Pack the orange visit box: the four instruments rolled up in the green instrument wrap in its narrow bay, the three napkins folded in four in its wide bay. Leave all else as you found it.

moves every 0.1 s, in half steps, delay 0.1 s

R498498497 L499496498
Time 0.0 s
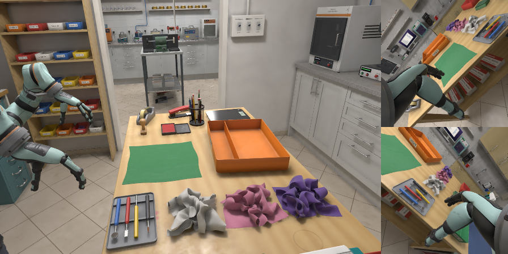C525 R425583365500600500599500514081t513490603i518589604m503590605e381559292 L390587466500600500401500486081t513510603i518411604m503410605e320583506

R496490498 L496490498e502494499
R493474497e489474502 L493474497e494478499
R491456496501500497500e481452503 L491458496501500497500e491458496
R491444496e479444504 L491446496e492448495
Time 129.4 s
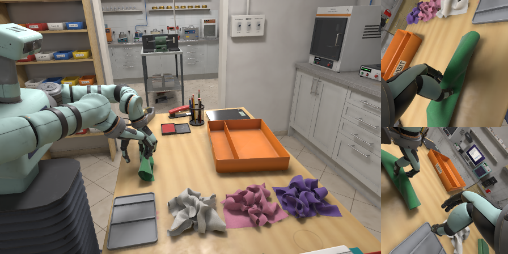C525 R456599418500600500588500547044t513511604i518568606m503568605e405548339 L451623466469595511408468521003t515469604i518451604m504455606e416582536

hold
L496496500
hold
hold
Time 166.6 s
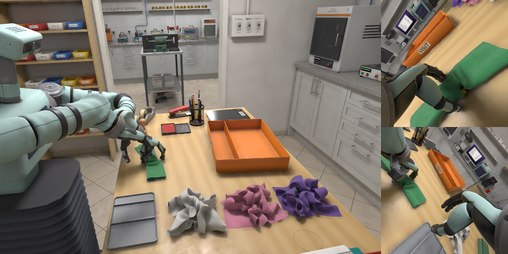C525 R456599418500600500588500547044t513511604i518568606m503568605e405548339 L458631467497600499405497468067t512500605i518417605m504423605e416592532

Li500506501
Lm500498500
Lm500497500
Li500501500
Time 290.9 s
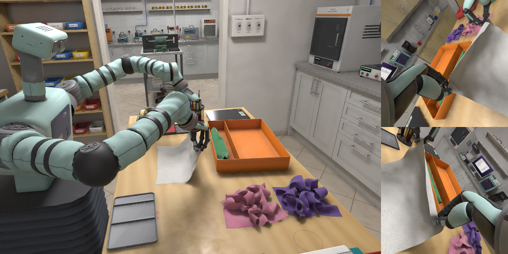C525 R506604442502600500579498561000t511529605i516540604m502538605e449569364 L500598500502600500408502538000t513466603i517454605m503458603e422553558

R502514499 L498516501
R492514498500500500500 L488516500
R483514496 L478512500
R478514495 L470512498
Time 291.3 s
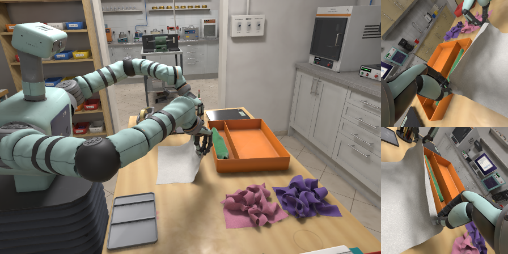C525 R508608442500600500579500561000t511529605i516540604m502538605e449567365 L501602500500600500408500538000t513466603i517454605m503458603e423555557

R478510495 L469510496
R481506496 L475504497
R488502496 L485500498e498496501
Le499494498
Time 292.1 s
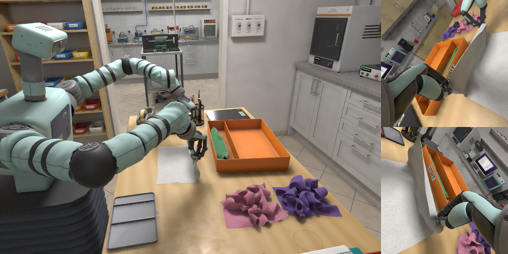C525 R503612441500600500579500561000t511529605i516540604m502538605e448568362 L495605499500600500408500538000t513466603i517454605m503458603e420554560

R490496499 L490496499
R482496497 L480498499
R472498494 L470500498
R467500493 L465502497500498500500
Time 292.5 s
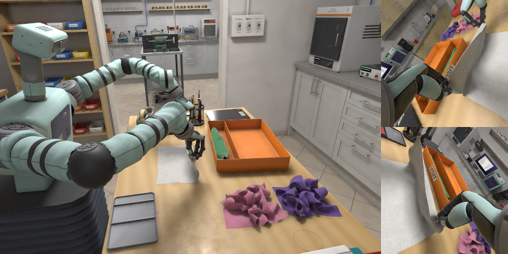C525 R501612441500600500579500561000t511529605i516540604m502538605e447568361 L493605499500600500408500538000t513466603i517454605m503458603e419553561

R465500494 L463504498
R465500494 L463506498
R467502493498500501500 L465508497
R468504494 L466510495
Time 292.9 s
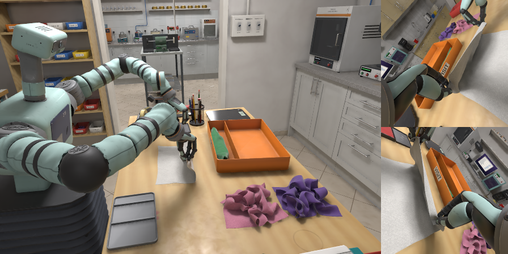C525 R493612440500600500579500561000t511529605i516540604m502538605e445567357 L485607498500600500407500537000t513466603i517454605m503458603e416552564

R471506495 L465512497
R471508495 L466514498
R471510495 L467516497
R472514494 L467518497
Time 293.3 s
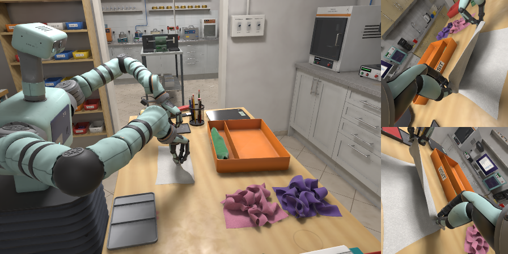C525 R487614439500600500579500561000t511529605i516540604m502538605e443567355 L478610497500600500407500537000t513466603i517454605m503458603e414553566

R475518495 L469520496
R476518496 L470522498
R478518495 L473524498
R478518495 L476524499
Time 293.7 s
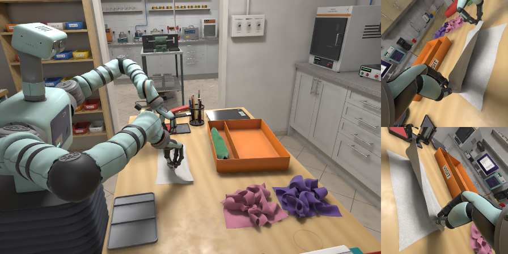C525 R482618438500600500579500561000t511529605i516540604m502538605e442569352 L472615496500600500407500537000t513465603i517454605m503458603e413554568

R479518497 L477526498
R482520497 L477528498
R482522497 L478530500
R483522496 L481530500
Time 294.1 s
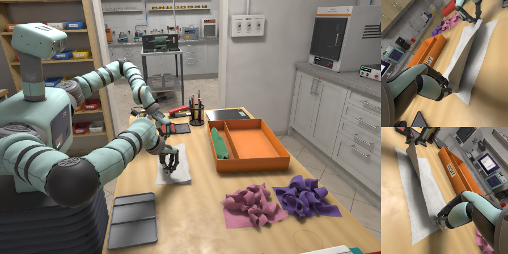C525 R478623437500600500579500561000t511529605i516540604m502538605e441571351 L467621496500600500407500537000t513465603i517454605m503458603e413557569

R486518497 L486526500
R491512496 L490518499
L493508500
hold
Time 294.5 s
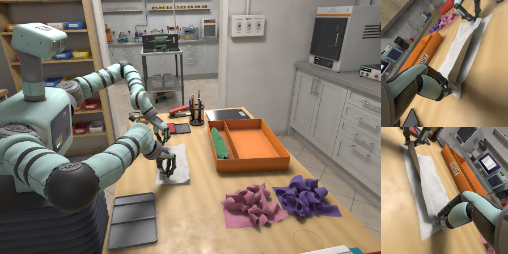C525 R475627437500600500579500561000t511529605i516540604m502538605e441573350 L465626496500600500407500537000t513465603i517454605m503458603e413561570

R499500498
hold
R499498498
L500498500
R498502497 L502504499
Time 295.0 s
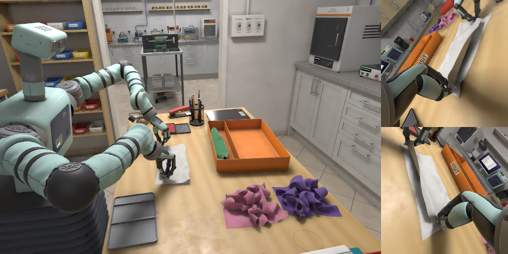C525 R475627437500600500579501561000t511529605i516540604m502538605e441573350 L465627496500600500407500537000t513465603i517454605m503458603e413561570

R498508497 L503508501
R497510495 L504510500
R497512495 L504510500
L503506501
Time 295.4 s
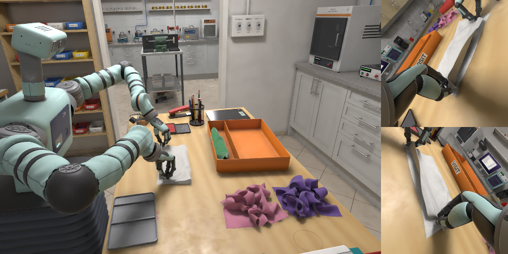C525 R475629436500600500579501561000t512529605i516539604m502538605e440574350 L465629495500600500407500537000t513465603i517454605m503458603e414562569

hold
hold
R497498499501500497500t502513496i501492497 Lt501494498i500508498
Rt502507497i501497499m501502499 Lt500499499i500503499m500496501
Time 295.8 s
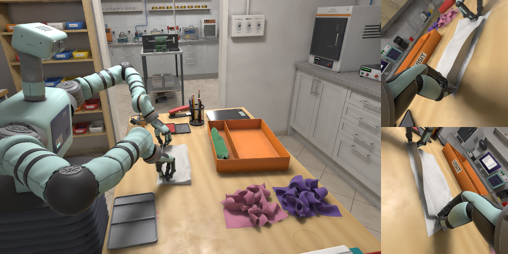C525 R475630436499600500579501561000t512529605i516539604m502538605e440575350 L466630495500600500407500537000t513465603i517454605m503458603e414563569

Rt501497499i502511502m501513501 Lt500509501i500493500m500488502
Rt500490500i501519502m500521501 Lt500516502i500486500m500484502
Rt500488500i501522500m501515500 L497496499500502500500t500516502i500486501m500486501
Ri500514499m501511500 L497496499i500491500
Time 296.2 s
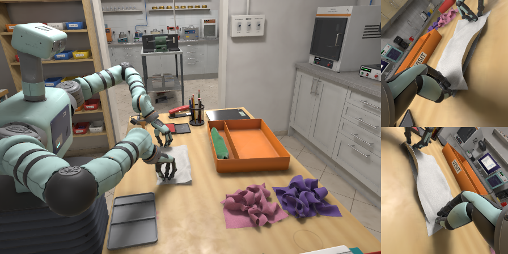C525 R475630436501600500579500561009t513527604i518547607m503549606e440575350 L466630496500600500407500537012t513472604i518448605m503447605e414563569

Rt500496500 Lt500504500
hold
hold
hold
hold
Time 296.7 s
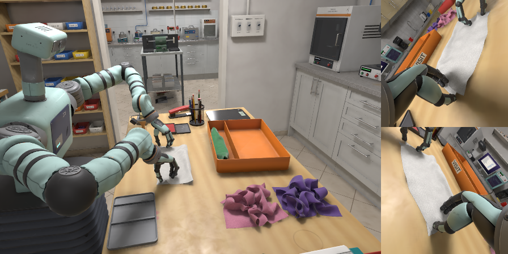C525 R475630436501600500579500561030t513518605i518560606m504560606e440575350 L466630496500600500407500538030t513482605i518439605m503439605e414563569

hold
hold
hold
L499498498
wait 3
R499490498 L496492500
R499482498 L496484500
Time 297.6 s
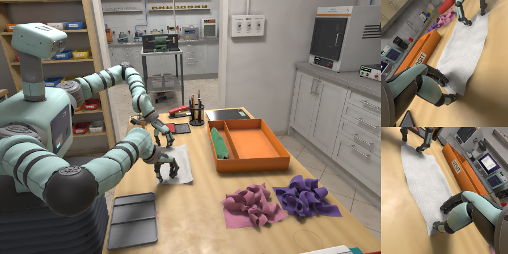C525 R475630436501600500579500561030t513518605i518560606m504560606e440575350 L466630495500600500407500538030t513482605i518439605m503439605e414563569

R497474499 L496476500
R496470500499500503500 L496470500e496480498
R496468500499508503500 L498468501500506500500e493476500
R494466502500516500500 L502468499500512500500
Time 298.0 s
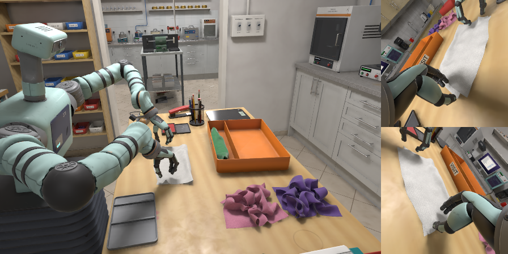C525 R475625436499600500579501561030t513518605i518560606m504560606e440572349 L466625495500600500408500539030t513482605i518439605m503439605e413560569

R492468503500520500500 L505468497500516500500
R490470504500522500500 L510470496500518500500
R492474505500518500500 L510474496500516500500
R493482504499514498500 L508480497499512498500
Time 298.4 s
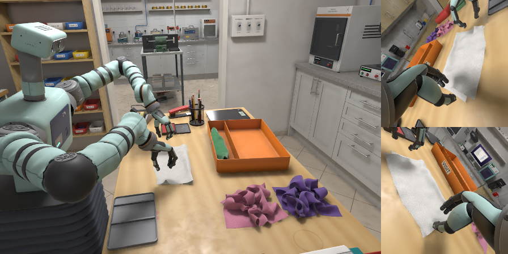C525 R473618437500600500588500548030t513518605i518560606m504560606e441568351 L467619495500600500413500550030t513482605i518439605m503439605e412556569

R494490502
R496494500500502500500 L499496498
R497496499
hold
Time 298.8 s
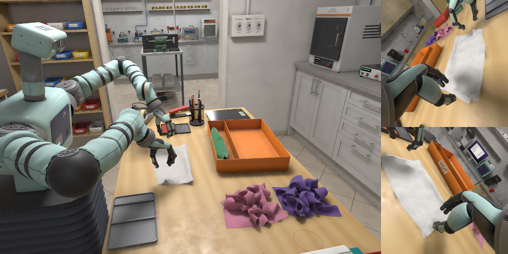C525 R473617437500600500590500544030t513518605i518560606m504560606e442567353 L468617495501600500415501553030t513482605i518439605m503439605e412556569

hold
hold
R500498500
hold
hold
R497498499
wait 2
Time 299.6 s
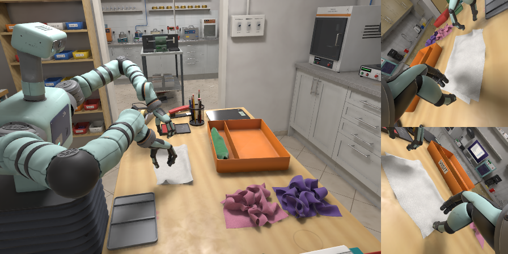C525 R473617437500600500590500544030t513518605i518560606m504560606e442567353 L468617494501600500415501553030t513482605i518439605m503439605e412556569

R500496496500502500500 L498498494500506500500t500505500i500495500m500495500
R502494489500504500500 L501498487500514500500t500511500i500490500m500490500
R504492483500506500500 L506498480500522500500t500515500i500485500m500485500
R506492480500508500500 L508498471500528500500t500514500i500487500m500487500
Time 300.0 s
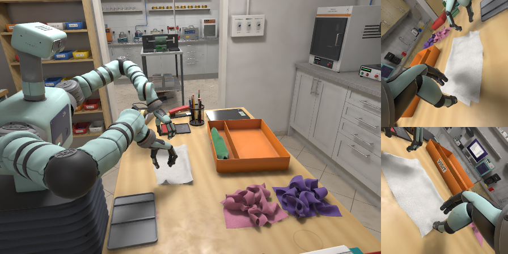C525 R474617435500600500591500542030t513518605i518560606m504560606e441567352 L469617493500600500419500559043t513488605i518432605m503432606e412556569

R507492477500508500500 L507498467500528500500
R507492477500508500500 L507498467500528500500
R505490478500508500500 L508498469499530498500
R507490477499508498500 L507498467497530499500
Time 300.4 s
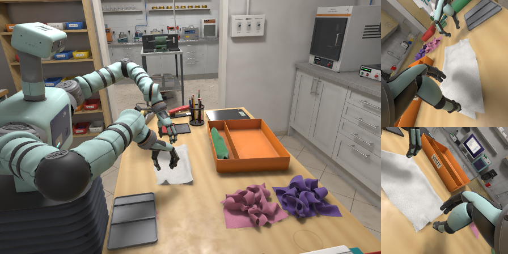C525 R475616431500600500593500537030t513518605i518560606m504560606e439566349 L471618487500600500432500573065t513499605i518422605m503422606e417558565

R508490479499508498500 L507500467498530501500
R508490479500508500500 L507502467500530500500
R508490479500510500500 L509500466499530498500
R508490479500510500500 L508502464499528498500
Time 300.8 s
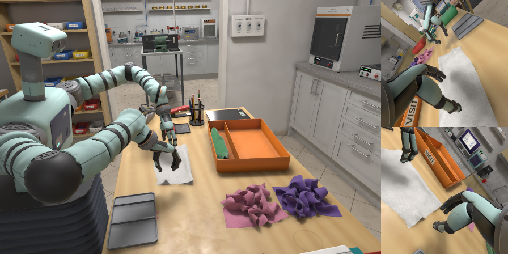C525 R477614426500600500595500530030t513518605i518560606m504560606e436564346 L473618478500600499453500588065t513500605i518422605m503422606e423562560

R508490476500510500500 L509508459499528498500
R510488475500512500500 L510516456500528500500
R510488475500512500500 L510524456500528500500
R511488476499512498500 L511528457499526498500
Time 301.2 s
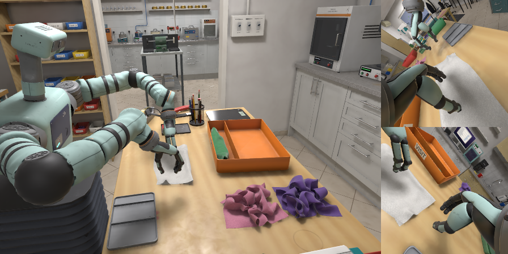C525 R480612421500600500597500523030t513518605i518560606m504560606e434563344 L476621470500600499471501596065t513500605i518422605m503422606e429568553

R508490483499512498500 L507526470499524498500
R504494491500510500500 L503522482500522500500
R500496496 L500518493500514500500
R499496498 L497516499
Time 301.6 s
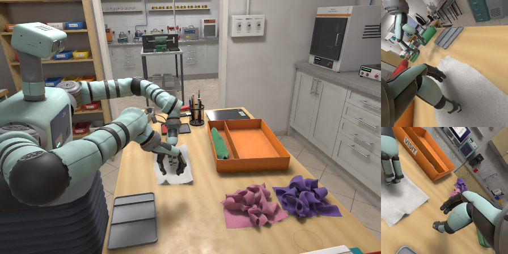C525 R482611417500600500599500515030t513518605i518560606m504560606e432562343 L478627463499600499490501599065t513500605i518422605m503422606e434576544

R499496498 L497512502
L497510502e502502499
L497508499
L498504501
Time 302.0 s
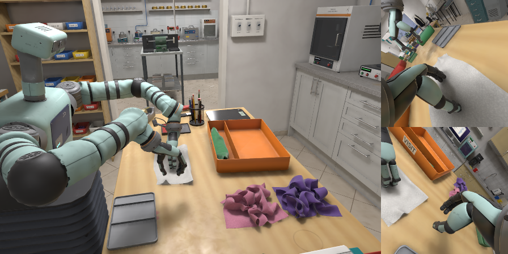C525 R482611416500600500599500514030t513518605i518560606m504560606e432562343 L478630463499600499492501600065t513500605i518422605m503422606e434578544

hold
hold
Lt500498500i500503500m500503500
Lt500493500i500509500m500509500
Lt500489500i500505500m500505500
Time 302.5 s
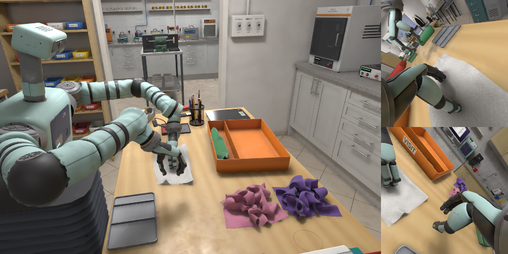C525 R482611416500600500599500514030t513518605i518560606m504560606e432562343 L478631463499600499492501600064t513500605i518424605m503423605e434578544

Li500505500m500505500
Lt500496500i500504500m500505500
Lt500496500
Lt500496500m500504500
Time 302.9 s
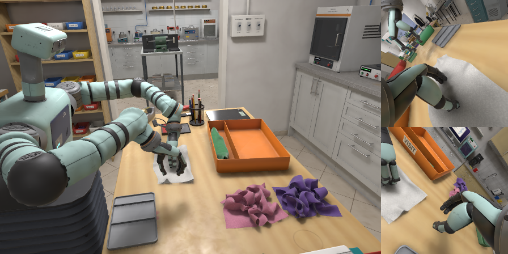C525 R482611416500600500599500514030t513518605i518560606m504560606e432562343 L478631463499600499492501600052t513495605i518431605m503429605e434578544

Lt500495500
hold
Lt500495500i500503500
Lt500490500i500507500m500503500
Lt501485499i500510499m500505500
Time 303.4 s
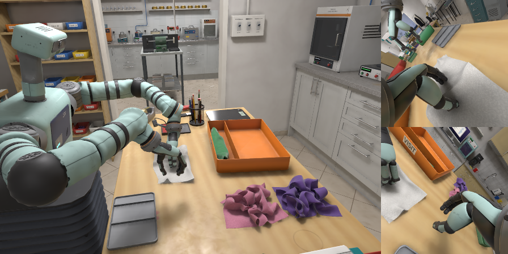C525 R482611416500600500599500514030t513518605i518560606m504560606e432562343 L478631463499600499492501600049t513493604i518432605m503431605e434578544

Lt501485499i500509499m500506500
Lt501490499i500507499m500506500
Lm500505500
Lt500499500m500505500
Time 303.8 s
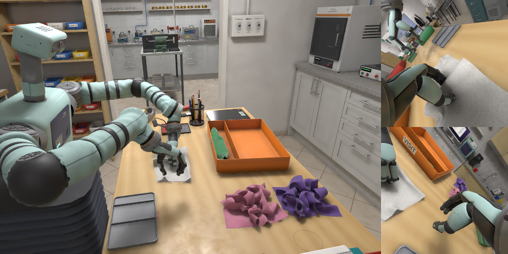C525 R482611416500600500599500514030t513518605i518560606m504560606e432562343 L478631463499600499492501600028t513480604i518442604m503436605e434578544

Lt500501500
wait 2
Li500500501
Lt500497500i500503500m500502500
L497502502t500493499i500505499m500504499
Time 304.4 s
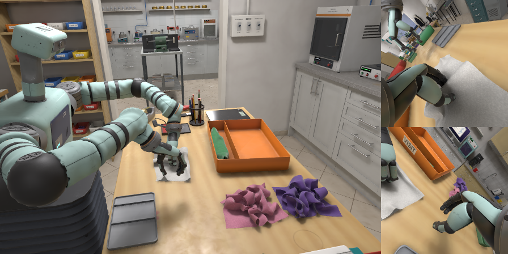C525 R482611416500600500599500514030t513518605i518560606m504560606e432562343 L478631463499600499492501600025t513479603i518444604m503441605e434578544

Lt500492499i500506499
Lt500493499m500504500
Lt500494499i500503499
Li500503499m500503500
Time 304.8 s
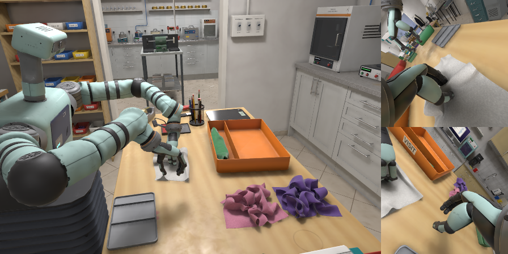C525 R482611416500600500599500514030t513518605i518560606m504560606e432562343 L478631463499600499492501600015t513474603i518449604m503444604e434578544

Lt500496499i500503500m500503500
hold
L497496502t500497499i500503500m500503500
L497490502t500497500
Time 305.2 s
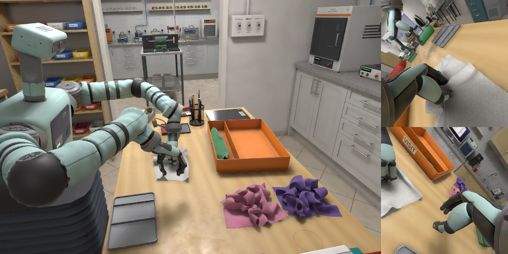C525 R482611416500600500599500514030t513518605i518560606m504560606e432562343 L478631463499600499492501600008t513470602i518452604m503447604e434578544

L498482501t500497500
L498474501t500497500i500502500m500502500
L497470502i500503500m500502500
L497470502t500497499m500503500
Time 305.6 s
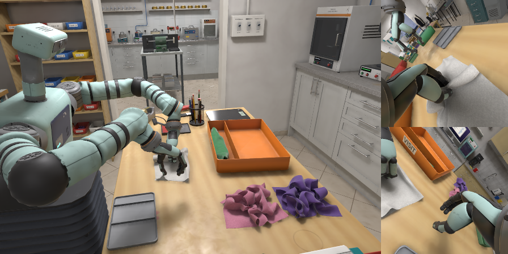C525 R482611416500600500599500514030t513518605i518560606m504560606e432562343 L478628463499600499492501600003t513468602i518454604m503450604e434576544

L498470501t500496499i499504499
L498470501m500502500
L498470501t500495499m500502500
L497470499i500504499
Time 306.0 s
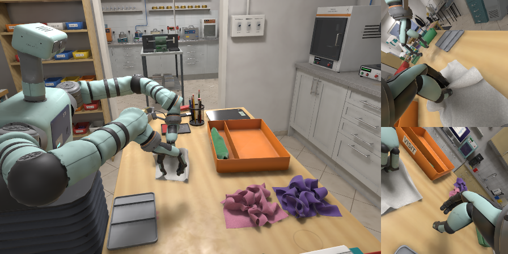C525 R482611416500600500599500514030t513518605i518560606m504560606e432562343 L478623463499600499492501600002t513468603i517455604m503452604e434573544

L497474499m500502499
L498480501t501494498i500505498m500502499
L498486501
Li500505498
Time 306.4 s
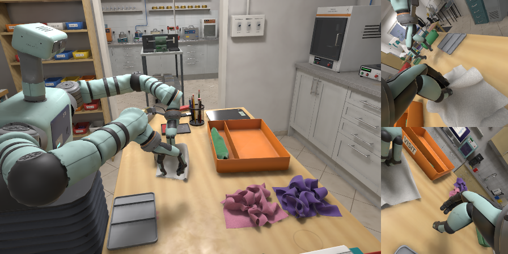C525 R482611416500600500599500514030t513518605i518560606m504560606e432562343 L478617463499600499492501600001t513468603i517455604m503453604e434570544

L497496502
hold
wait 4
L498498504
hold
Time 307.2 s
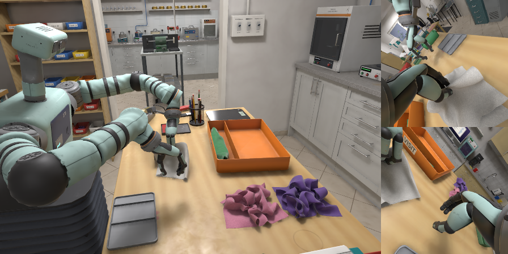C525 R482611416500600500599500514030t513518605i518560606m504560606e432562343 L478616463499600499492501600001t513468603i518455604m503453604e434570544

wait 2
L497496499
L497490499
L498482501
L497474502
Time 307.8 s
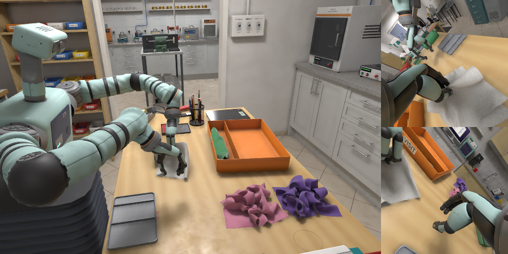C525 R482611416500600500599500514030t513518605i518560606m504560606e432562343 L478616463499600499492501600001t513468603i518455604m503453604e434570544

L497468502
L498466501
L498466501
L497466499
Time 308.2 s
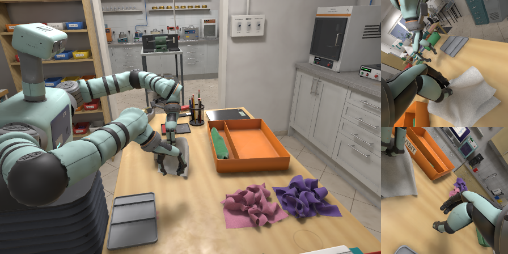C525 R482611416500600500599500514030t513518605i518560606m504560606e432562343 L478610463499600499492501600001t513468603i518455604m503453604e434567544

L497466499
L497464502e496478498
L497466502
L498472501
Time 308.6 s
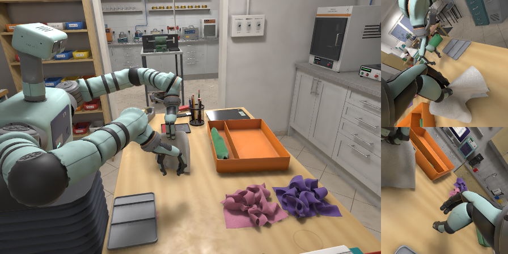C525 R482611416500600500599500514030t513518605i518560606m504560606e432562343 L478603463499600499492501600001t513468603i518455604m503453604e433562544

L498480501
hold
hold
hold
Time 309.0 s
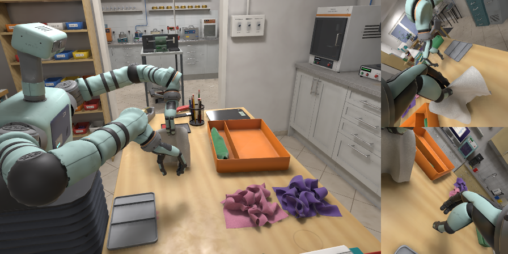C525 R482611416500600500599500514030t513518605i518560606m504560606e432562343 L478599463499600499492501600001t513468603i518455604m503453604e433560543

L496496500
hold
hold
hold
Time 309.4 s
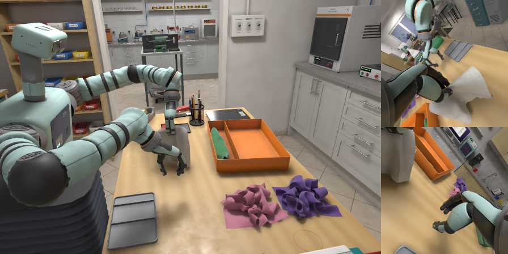C525 R482611416500600500599500514030t513518605i518560606m504560606e432562343 L478599463499600499492501600001t513468603i518455604m503453604e433560543

hold
hold
hold
hold
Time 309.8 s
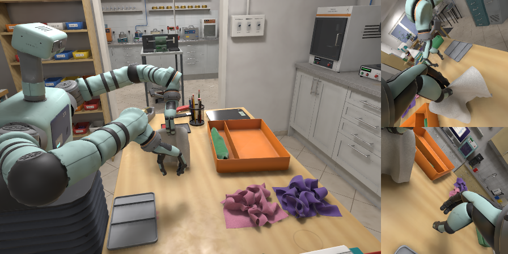C525 R482611416500600500599500514030t513518605i518560606m504560606e432562343 L478599463499600499492501600001t513468603i518455604m503453604e433560543

hold
hold
hold
hold
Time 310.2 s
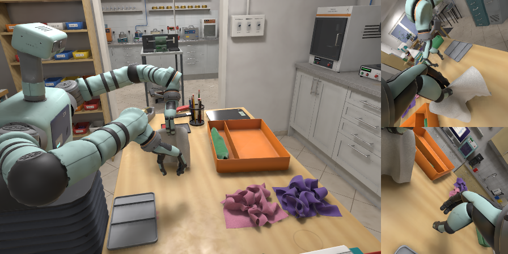C525 R482611416500600500599500514030t513518605i518560606m504560606e432562343 L478599463499600499492501600001t513468603i518455604m503453604e433560543

hold
hold
hold
hold
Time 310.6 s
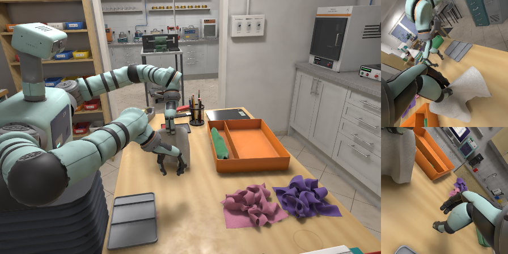C525 R482611416500600500599500514030t513518605i518560606m504560606e432562343 L478599463499600499492501600001t513468603i518455604m503453604e433560543

hold
hold
hold
hold
